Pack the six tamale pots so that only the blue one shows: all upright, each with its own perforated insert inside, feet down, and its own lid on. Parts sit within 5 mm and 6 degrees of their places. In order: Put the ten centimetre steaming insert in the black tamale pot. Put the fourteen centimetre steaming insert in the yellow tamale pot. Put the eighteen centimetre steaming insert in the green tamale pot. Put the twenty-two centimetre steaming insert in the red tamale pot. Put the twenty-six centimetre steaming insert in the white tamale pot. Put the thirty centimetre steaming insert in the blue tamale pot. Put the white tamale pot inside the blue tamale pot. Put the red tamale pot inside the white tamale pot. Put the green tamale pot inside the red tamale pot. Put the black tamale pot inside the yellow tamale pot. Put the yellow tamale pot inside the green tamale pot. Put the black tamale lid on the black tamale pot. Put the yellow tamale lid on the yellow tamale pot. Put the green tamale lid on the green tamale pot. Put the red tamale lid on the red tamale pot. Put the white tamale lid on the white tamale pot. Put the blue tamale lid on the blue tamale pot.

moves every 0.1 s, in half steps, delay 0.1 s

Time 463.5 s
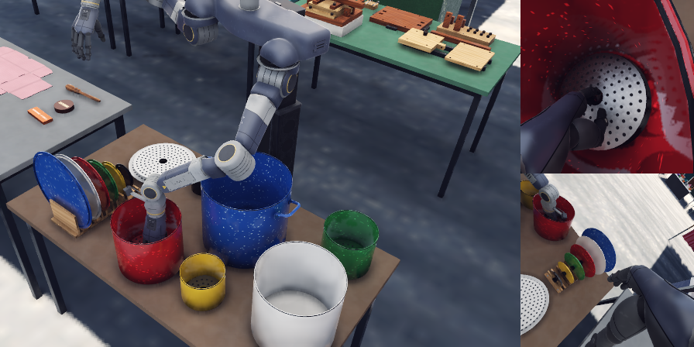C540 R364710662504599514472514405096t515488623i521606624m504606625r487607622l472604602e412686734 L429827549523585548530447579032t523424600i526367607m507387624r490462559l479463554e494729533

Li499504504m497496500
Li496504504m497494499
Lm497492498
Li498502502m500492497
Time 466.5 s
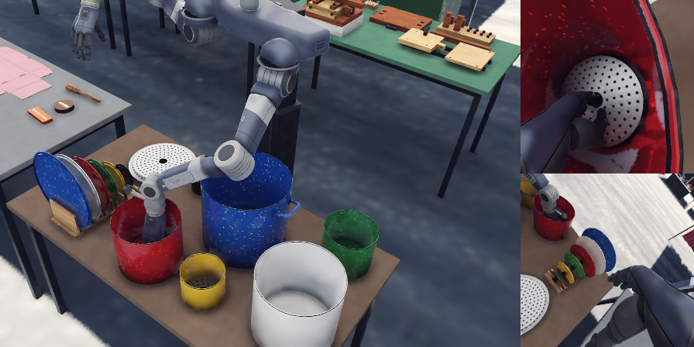C540 R364710662504599514472514405096t515488623i521606624m504606625r487607622l472604602e412686734 L429827550522585548530447580031t523424600i519376614m504381623r490462559l479463554e493729533

L502494496
L500490492
L502482493
L503474497m501499499
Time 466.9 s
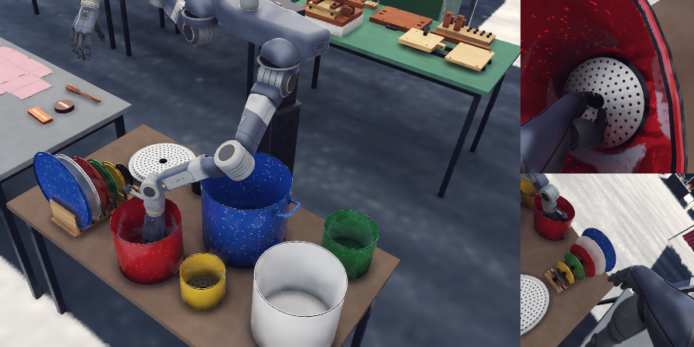C540 R364710662504599514472514405096t515488623i521606624m504606625r487607622l472604602e412686734 L429826549522585548530447580030t523424600i519376614m503383624r490462559l479463554e493729533

L503460500e503476486
L503444500e505466482
L501422499e511458476
L503404500e514452474
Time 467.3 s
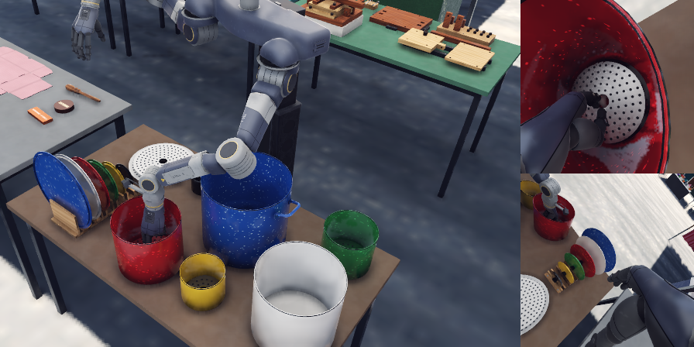C540 R364710662504599514472514405096t515488623i521606624m504606625r487607622l472604602e412686734 L429817548522585548530447580030t523424600i519376614m504382623r490462559l479463554e495724530

L504394502e512448475
L503392506e508444479
L502398520501506499500e500448486
L502404537501512499500e495454491
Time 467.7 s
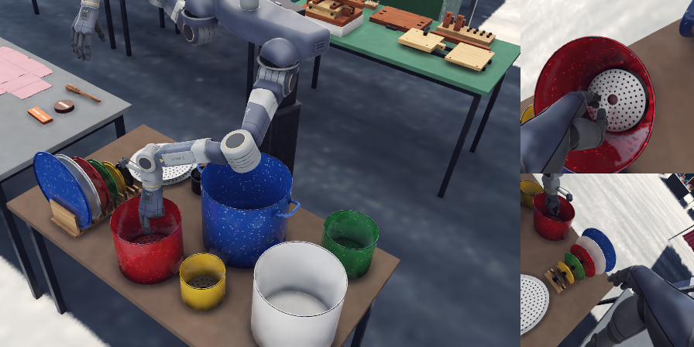C540 R364710662504599514472514405096t515488623i521606624m504606625r487607622l472604602e412686734 L429795549522585547530448580031t523424600i519376614m504382623r490462559l479463554e498712524

L501420559500520500500e484462498
L502440581500526500500e469470507
L502462596499532499500
L502480605499534499500
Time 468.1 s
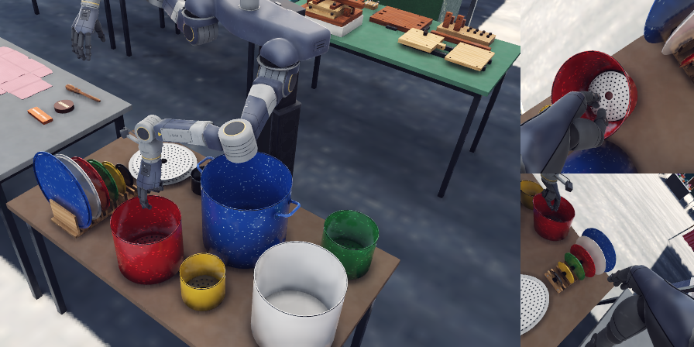C540 R364710662504599514472514405096t515488623i521606624m504606625r487607622l472604602e412686734 L429778561529585544541448575031t523424600i519376614m504382623r490462559l479463554e495703523

L502496608500536500500
L502508610500536500500e435504539
L502518608499536501500
L501524606499536501500
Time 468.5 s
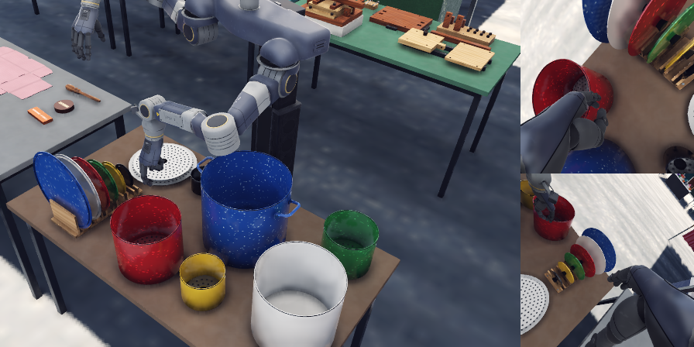C540 R364710662504599514472514405096t515488623i521606624m504606625r487607622l472604602e412686734 L429776584540586533559448562031t523424600i519376614m504382623r490462559l479463554e482703530

L501528606499534501500
L502534605499534501500e437518570
L502538602500534500500e442516573
L501542600500532500500
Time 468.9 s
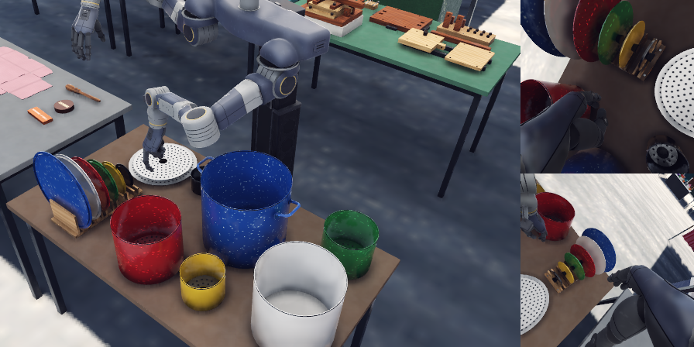C540 R364710662504599514472514405096t515488623i521606624m504606625r487607622l472604602e412686734 L429782607546586520574450545031t523424600i519376614m504382623r490462559l479463554e467707544

L501544600499532501500
L502546599499532501500
L502550596499532501500e466526595
L501554595499530501500e473524597
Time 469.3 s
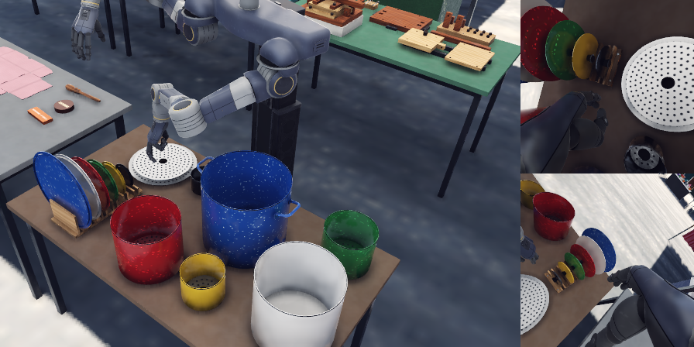C540 R364710662504599514472514405096t515488623i521606624m504606625r487607622l472604602e412686734 L429792629550586507582450526031t523424600i519376614m504382623r490462559l479463554e457713562

L498556592499530501500e483528598
L501560589499530501500e494532599
L500562582500528503500e501532600
L500564574501524501500e510534595
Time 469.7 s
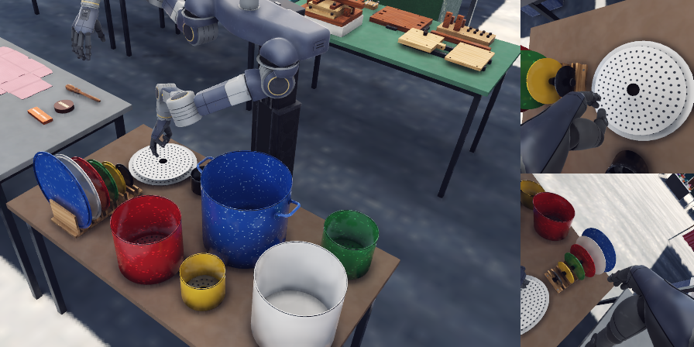C540 R364710662504599514472514405096t515488623i521606624m504606625r487607622l472604602e412686734 L428805649551586494586450506031t523424600i519376614m504382623r490462559l479463554e453719584

L501558551501516501500e515530571
L502546528500508503500
L501524510
L501506501501500501500
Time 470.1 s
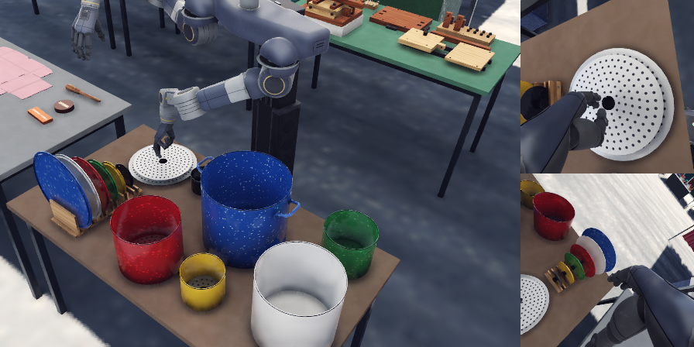C540 R364710662504599514472514405096t515488623i521606624m504606625r487607622l472604602e412686734 L428818660549586486586450495031t523424600i519376614m504382623r490462559l479463554e455725600

hold
L501498499500500500500
hold
hold
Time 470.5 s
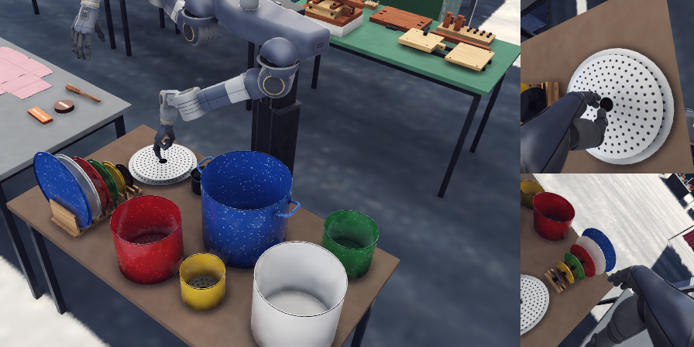C540 R364710662504599514472514405096t515488623i521606624m504606625r487607622l472604602e412686734 L428819660549586487586450495031t523424600i519376614m504382623r490462559l479463554e456726601

L513510502
L520522501
L518526499
L511522498501500501500
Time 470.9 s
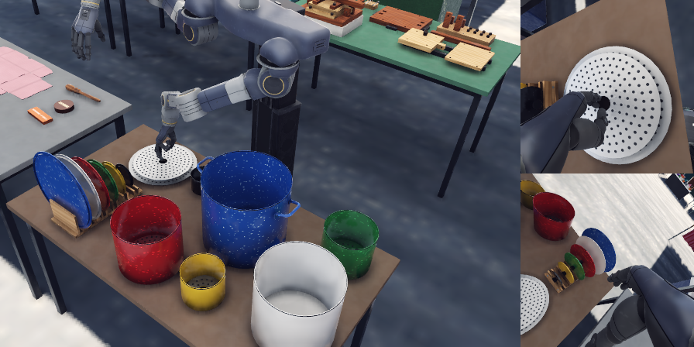C540 R364710662504599514472514405096t515488623i521606624m504606625r487607622l472604602e412686734 L430821661549586486586450495031t523424600i519376614m504382623r490462559l479463554e456727601

L507522499
L503522500
L501512499
hold
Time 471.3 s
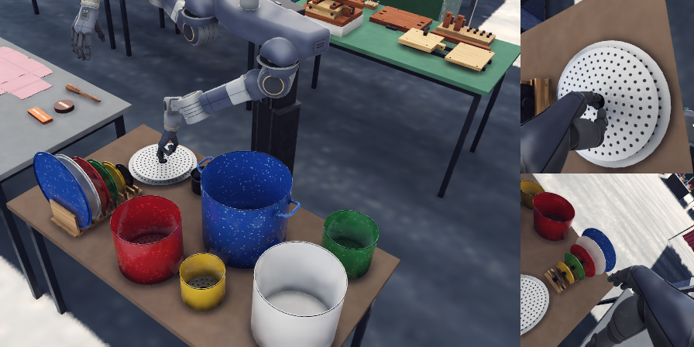C540 R364710662504599514472514405096t515488623i521606624m504606625r487607622l472604602e412686734 L431826661549586487587450494031t523424600i519376614m504382623r490462559l479463554e458730603

hold
hold
Li506492494m500508502
hold
Li506492494
